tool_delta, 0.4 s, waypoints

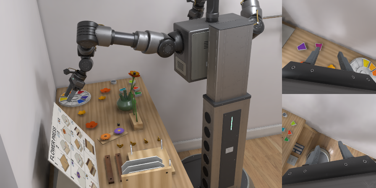R 288 598 2009, -22 92 32, 66 -10 75, 59. L -451 807 1518, -56 79 -23, -38 0 93, 60. Base. Camera 962, -3 47 88, 100 6 0

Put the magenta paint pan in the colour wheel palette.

R500500500500500500500 L482447622531501461500 B500500500
